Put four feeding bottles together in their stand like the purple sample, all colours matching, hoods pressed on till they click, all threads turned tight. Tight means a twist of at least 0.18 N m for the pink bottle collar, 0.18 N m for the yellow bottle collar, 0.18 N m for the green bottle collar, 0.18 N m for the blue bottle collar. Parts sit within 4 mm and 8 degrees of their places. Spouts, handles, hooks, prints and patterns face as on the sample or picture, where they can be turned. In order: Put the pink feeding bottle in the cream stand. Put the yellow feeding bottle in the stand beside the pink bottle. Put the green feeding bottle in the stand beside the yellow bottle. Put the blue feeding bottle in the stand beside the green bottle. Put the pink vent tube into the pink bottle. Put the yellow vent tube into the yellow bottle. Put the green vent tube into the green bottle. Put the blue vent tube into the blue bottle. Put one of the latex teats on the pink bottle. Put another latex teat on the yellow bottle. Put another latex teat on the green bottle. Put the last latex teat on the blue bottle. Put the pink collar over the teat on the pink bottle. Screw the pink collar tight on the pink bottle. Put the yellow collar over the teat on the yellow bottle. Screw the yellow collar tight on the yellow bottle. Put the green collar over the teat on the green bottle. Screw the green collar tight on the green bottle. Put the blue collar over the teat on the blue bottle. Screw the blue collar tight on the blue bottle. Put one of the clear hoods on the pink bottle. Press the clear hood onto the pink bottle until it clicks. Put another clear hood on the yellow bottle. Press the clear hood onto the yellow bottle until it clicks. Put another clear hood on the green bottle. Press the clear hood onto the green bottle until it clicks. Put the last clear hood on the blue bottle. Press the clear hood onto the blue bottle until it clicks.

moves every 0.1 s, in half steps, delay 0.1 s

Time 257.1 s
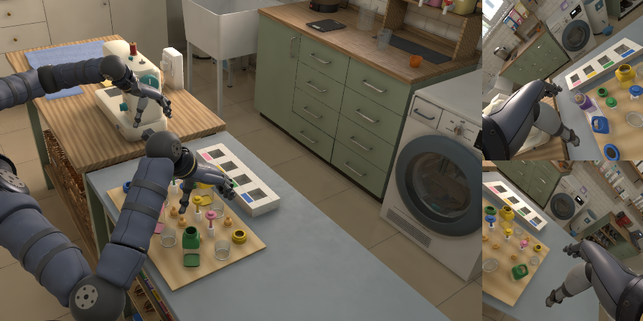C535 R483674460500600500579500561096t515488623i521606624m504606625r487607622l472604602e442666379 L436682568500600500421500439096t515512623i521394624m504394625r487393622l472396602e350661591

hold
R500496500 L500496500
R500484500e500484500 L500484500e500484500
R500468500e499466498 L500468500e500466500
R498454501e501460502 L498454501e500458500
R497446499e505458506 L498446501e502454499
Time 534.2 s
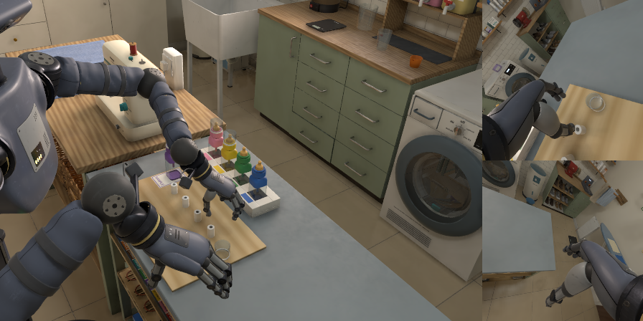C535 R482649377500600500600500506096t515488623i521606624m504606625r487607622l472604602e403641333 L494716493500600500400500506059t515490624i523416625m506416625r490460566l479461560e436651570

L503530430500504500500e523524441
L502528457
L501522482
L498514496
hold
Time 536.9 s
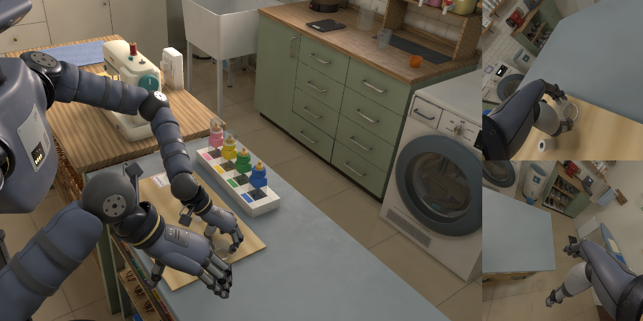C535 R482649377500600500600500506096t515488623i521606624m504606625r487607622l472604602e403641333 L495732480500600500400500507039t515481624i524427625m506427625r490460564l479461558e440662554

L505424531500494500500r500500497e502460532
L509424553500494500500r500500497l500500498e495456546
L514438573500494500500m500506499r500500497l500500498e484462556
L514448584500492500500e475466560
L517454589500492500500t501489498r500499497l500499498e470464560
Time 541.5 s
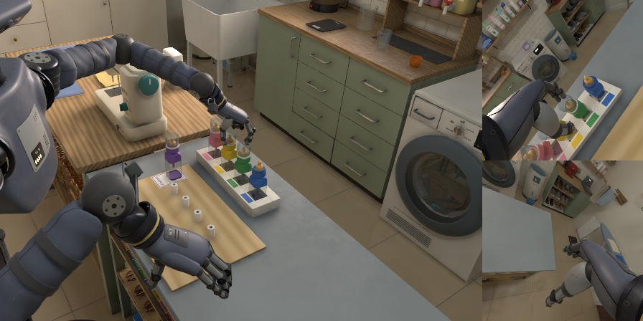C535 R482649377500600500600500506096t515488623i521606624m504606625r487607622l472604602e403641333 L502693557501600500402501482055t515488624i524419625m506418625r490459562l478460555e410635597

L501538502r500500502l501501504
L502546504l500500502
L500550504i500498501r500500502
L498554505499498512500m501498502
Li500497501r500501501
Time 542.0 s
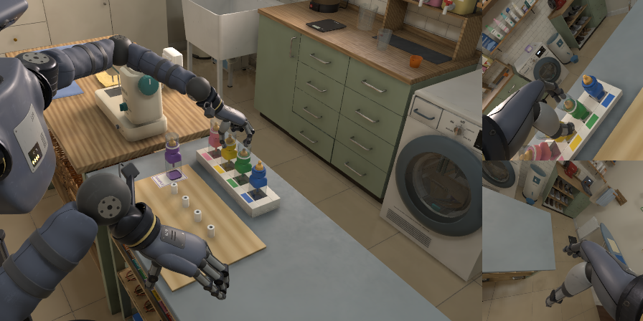C535 R481648376501600500600499506096t515488623i521606624m504606625r487607622l472604602e403641333 L502695557506600501402506482053t515488624i524420624m506420624r490459565l479461559e409637597

Li500496502m501496503r500501501
Li500495502
Lm501495503
L499554507i500494501m501495503
L499554507i500494501m501495503
L498546505i500494501m501495503
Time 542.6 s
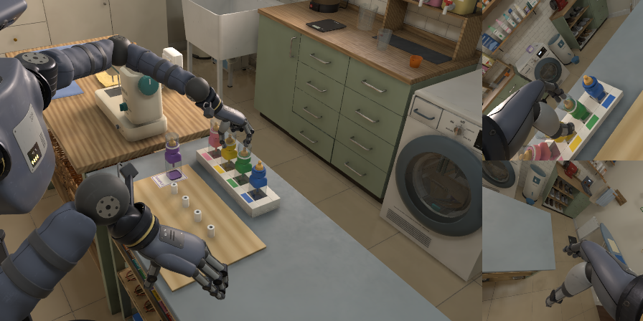C535 R481648376501600500600499506096t515488623i521606624m504606625r487607622l472604602e403641333 L502695557507600500402507481054t515488624i524420625m506420624r490460566l478461559e409637597

L495534504i500494501m501494503
L496514502i500494500
L496492500t500502500i500493500m501494502
L492464493498504510500i500496500
L487444482498506505500i500502499
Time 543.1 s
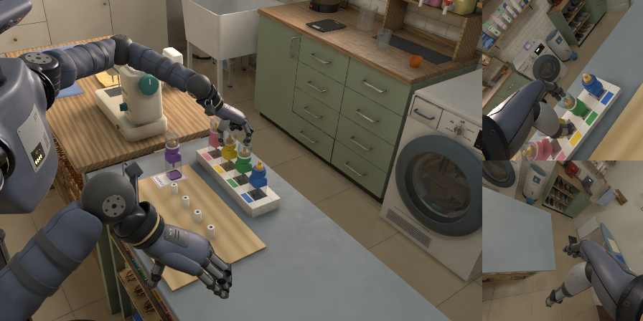C535 R483649377500600500600500506096t515488623i521606624m504606625r487607622l472604602e403641333 L501693557501600500402501481061t515489624i524413626m507413627r490460566l478461559e409636597

L468468455501508502500m499502498e497484503
L451512432500508500500i500504499m499504498e500498500
L448536425500508500500
L449544427499510503500
L450546429499510503500
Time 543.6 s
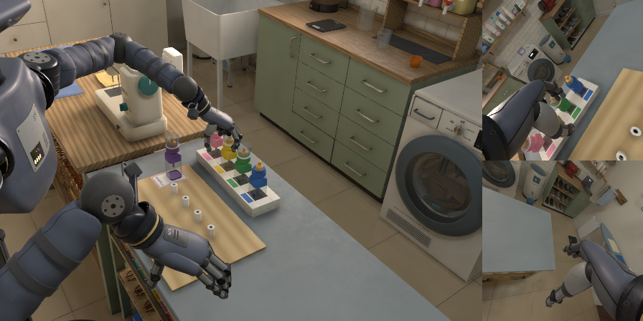C535 R482649377500600500600500506096t515488623i521606624m504606625r487607622l472604602e403641333 L490692542500600500401501489059t515490624i524416625m506416625r490460566l478461559e409635597

L449544427500510500500
L446544426500510500500
L446544426500510500500e526528479
L449544427500510500500e530528475
L449544427500510500500
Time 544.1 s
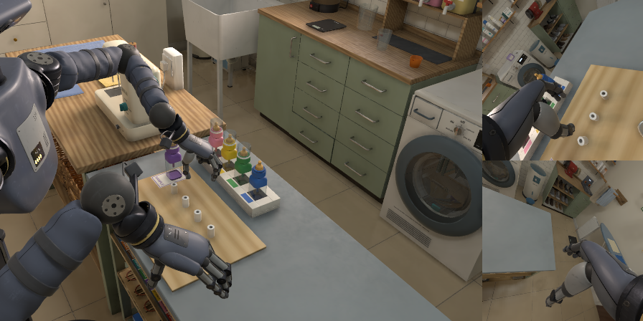C535 R482649377500600500600500506096t515488623i521606624m504606625r487607622l472604602e403641333 L475704521500600500400500498059t515490624i524416625m506416625r490460566l478461559e413642593

L449544427498510501500
L449542427498510501500
L447542428500510500500
L450542429500508500500e533546452
L456540437500508500500
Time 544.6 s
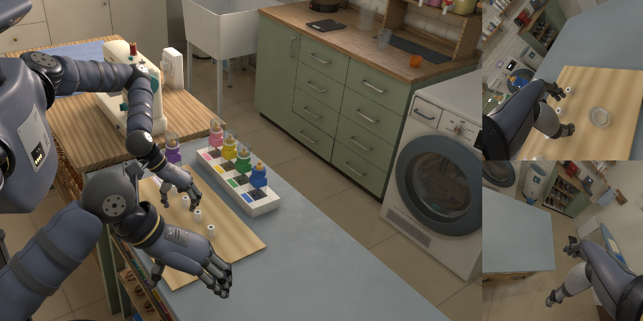C535 R482649377500600500600500506096t515488623i521606624m504606625r487607622l472604602e403641333 L461716501500600500400500508059t515490624i524416625m506416625r490460566l478461559e422654584

L465534448500508500500
L477528469
L488524488
L497514497
hold
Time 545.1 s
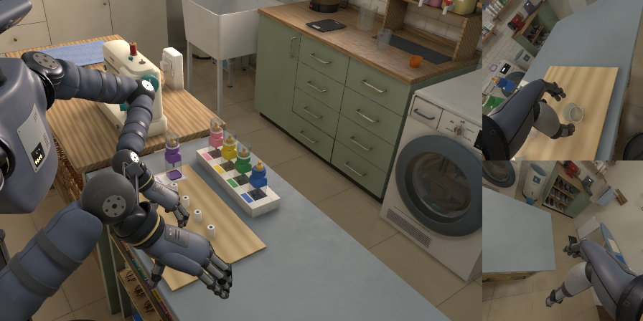C535 R482649377500600500600500506096t515488623i521606624m504606625r487607622l472604602e403641333 L454724491500600500401500512059t515490624i524416625m506416625r490460566l478461559e426663575

L503500501
hold
L500500500
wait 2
L501510502
L503522503
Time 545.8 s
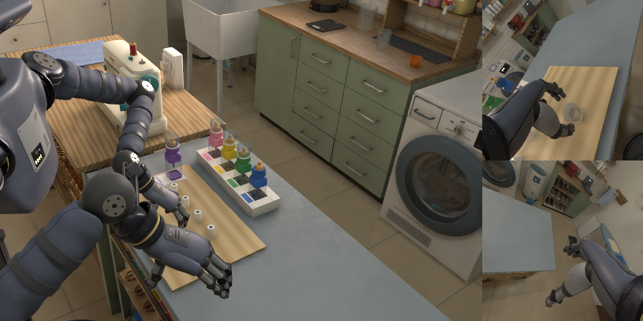C535 R482649377500600500600500506096t515488623i521606624m504606625r487607622l472604602e403641333 L454724491500600500401500512059t515490624i524416625m506416625r490460566l478461559e426664574

L501532502
L500536500t500496500i500505500m500504500e497510495
L500530500t500495500i500506500m500505500
L500520500t500495500m500505500
L500510500t500496500i500505500m500505500
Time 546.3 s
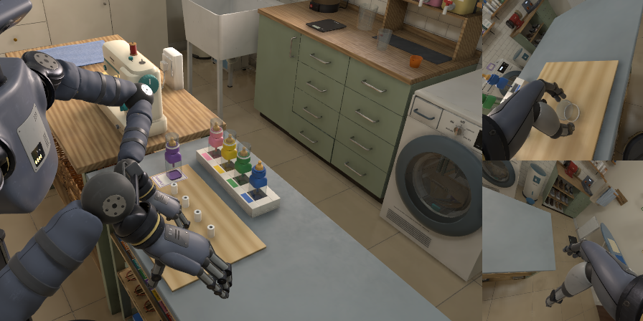C535 R482649377500600500600500506096t515488623i521606624m504606625r487607622l472604602e403641333 L455732491500600500401500512053t515488624i524420625m506419625r490460566l478461559e425666574

Lt500496500i500505500m500505500
Lt500496500m500505500
Lt500496500i500504500m500505500
Lt500496500i500504500m500505500
L498500501500498500500t500501500i500499500m500505500
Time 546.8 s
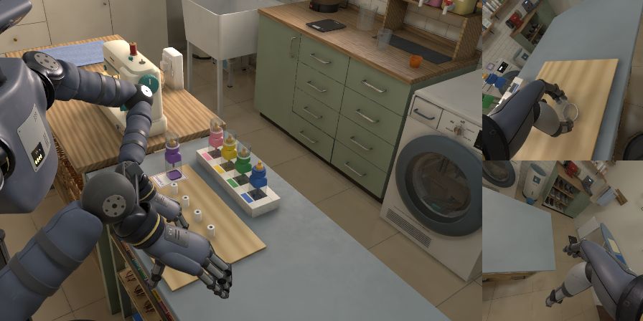C535 R482649377500600500600500506096t515488623i521606624m504606625r487607622l472604602e403641333 L455734491500600500401500512041t515483624i524426625m506426625r490460566l478461559e424667573

L500498500t500498500i499500500m500501500
L500484500t501493499i499502500m500502499r500500498l500500499
L503466501500498500500t501487498i500505499m500503498r500500497l501500497
L513442509i500505499m500504498
L524424520500496500500t501488498i500506499m500506498r500500497l501499497e512454521
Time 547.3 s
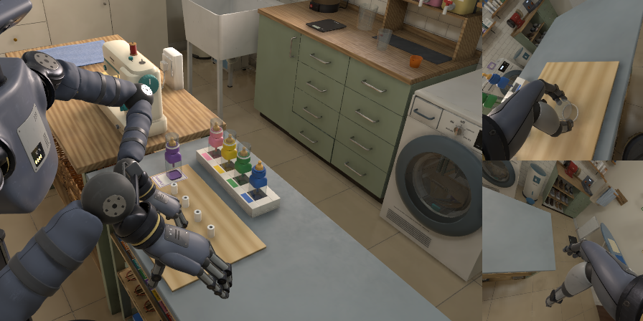C535 R482649377500600500600500506096t515488623i521606624m504606625r487607622l472604602e403641333 L455730491500600500401500510039t515482624i523427625m506428625r490460565l478461558e425666574

L544428533r500500497l501499497e508444527
L560438545501496502500m500506499e498444534
L571448553r500500497l500500498e491448533
L573456554500496500500e489454529
L574458556i499506499r500499497l500500498e489458525
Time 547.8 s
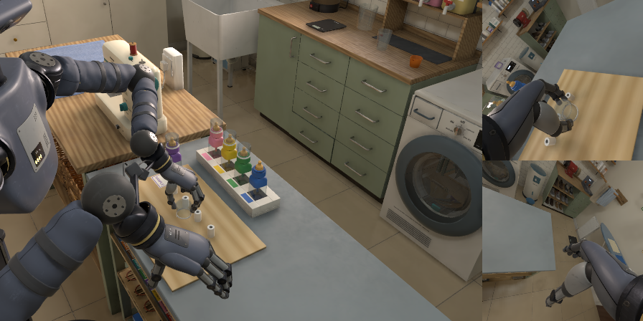C535 R482649377500600500600500506096t515488623i521606624m504606625r487607622l472604602e403641333 L468712501499600500400499507038t515481624i524427625m506428625r490460560l479460554e425652582

L574458556500496500500e490460522
L574456556500496500500
L573456554499496498500r500499498l500499499
L574458556501496497500
L574458556502496499500
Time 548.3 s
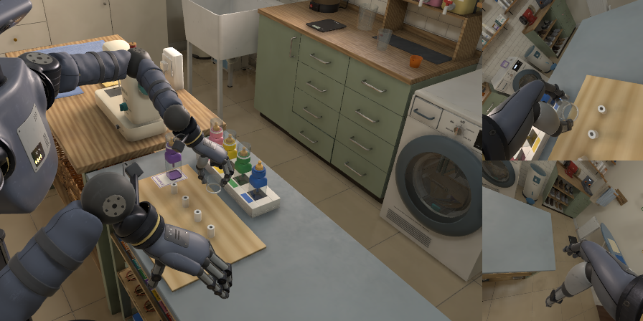C535 R482649377500600500600500506096t515488623i521606624m504606625r487607622l472604602e403641333 L489700517500600499400500504038t515481624i524427625m506428625r490459557l479460552e423642587

L576456555500496500500r499499499l500499499
L575458553500496500500
L573458554500496500500e516476491
L571462553499496498500e516476491
L561482547501496497500
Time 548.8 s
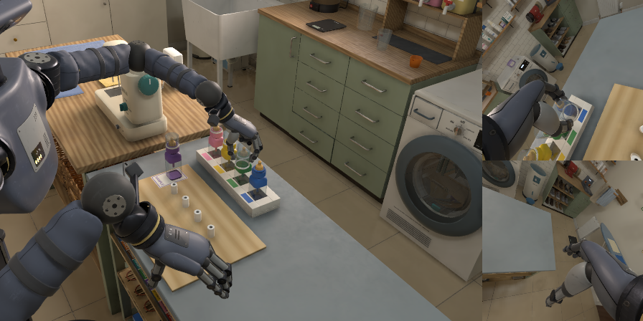C535 R482649377500600500600500506096t515488623i521606624m504606625r487607622l472604602e403641333 L510688532499600500400499500038t515481624i524427625m506428625r490458556l478459551e425636586

L548504537502496499500
L529518520
L510522507
L501514502
hold
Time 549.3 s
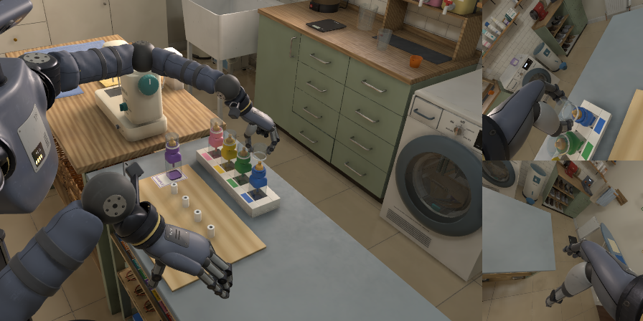C535 R483649377500600500600500506096t515488623i521606624m504606625r487607622l472604602e403641333 L521689540500600500400500498038t515481624i524427625m506428625r490458556l478459551e428635583

L499502498
hold
hold
hold
L500516500497500499500
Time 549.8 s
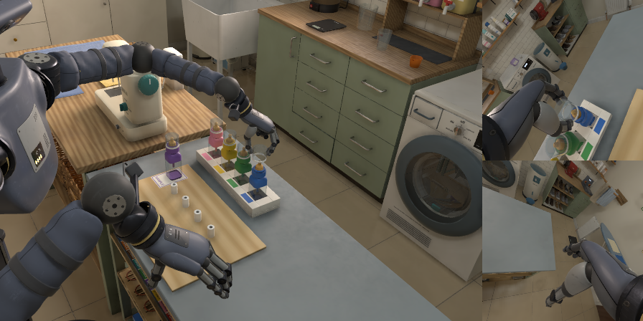C535 R482649377500600500600500506096t515488623i521606624m504606625r487607622l472604602e403641333 L521690540500600500400500498038t515481624i524427625m506428625r490458556l478459551e428636583

L502532499495500498500
L500536500495500498500
L500534500
L501528502
L500520500
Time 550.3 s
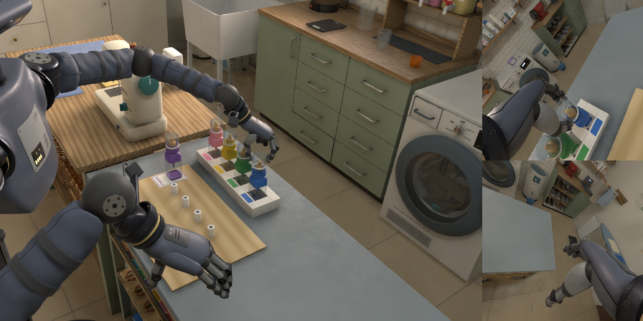C535 R482649377500600500600500506096t515488623i521606624m504606625r487607622l472604602e403641333 L521697540501600497400501498038t515481624i524427625m506428625r490458556l478459551e428640583

L499510498
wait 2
Lt500489498r500499500
Lt500491499i499504499m500504499
Lt500497500i500502500m500501500
L498500501500498500500t500501500i500499500m500499500r500501500
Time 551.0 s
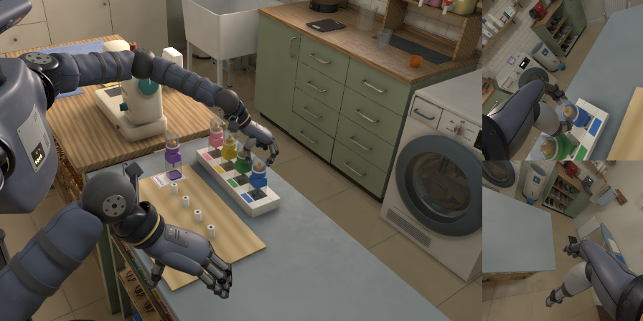C535 R482649377500600500600500506096t515488623i521606624m504606625r487607622l472604602e403641333 L521700540501600497400501498038t515481624i524427625m506428625r490457556l478458551e428641583

L500500500500496500500t500502500i500498500m500498500
L500498500t500503500i500496500m500497500
L500484500t500504500i500495500m500496500
L498470501t500505500i500494500m500492500r500500503l500501503
L485464500503500501500i500495500r500501503
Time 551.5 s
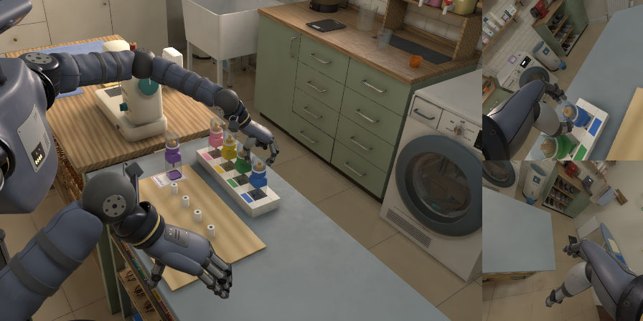C535 R482649377500600500600500506096t515488623i521606624m504606625r487607622l472604602e403641333 L521698540501600497400501496046t515485624i524423625m506424626r490458556l478459551e428641583

L469466499503500503500m500496500r500501507l501502506e486474517
L461484496503500501500r500500504l501501503e481482520
L462506498503500501500r500500503l500500502
L478524499r500500502l500500502
L496532502r500500502
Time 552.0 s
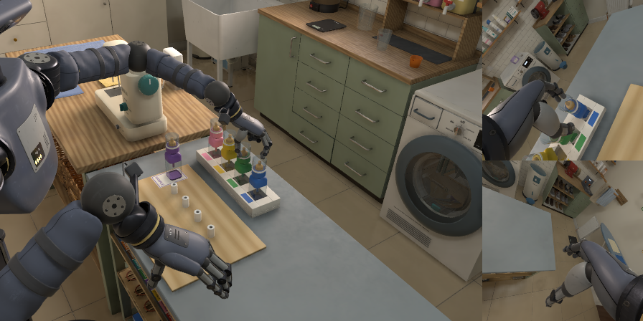C535 R482649377500600500600500506096t515488623i521606624m504606625r487607622l472604602e403641333 L513693539500600500400500496055t515488624i524419625m506418626r490459562l479460556e424637587

L503536501r500500502
L503544503r500500502l500500502
L502548504m500498501
L500552504i500497501m500497502l501500501
L501552506m501496502
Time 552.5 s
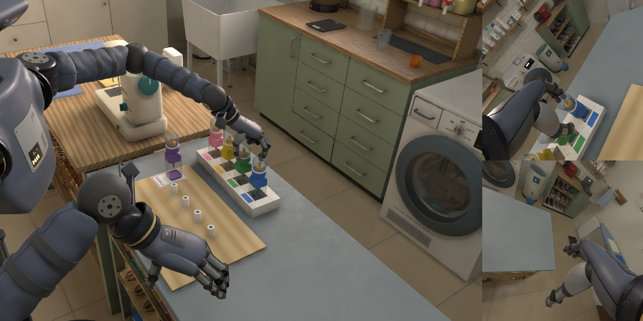C535 R481648377501600500600499506096t515488623i521606624m504606625r487607622l472604602e403641333 L514695539505600499400505496053t515488624i523421624m506421624r490459565l478461559e423639587

Li500495502m501495503
Lm501494503
L498552505i500494502m501493503
Lm501493503
Li501494501m501493503
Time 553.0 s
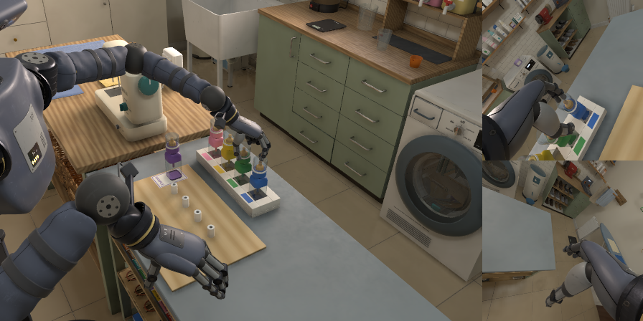C535 R481648377501600500600499506096t515488623i521606624m504606625r487607622l472604602e403641333 L514695539507600499400506496053t515488624i524420625m506420624r490459566l479461559e423639587

L498544505i501494501
L498532505
L497514503i500495500m501494503
L496490500
L495462498i500499499m501496502
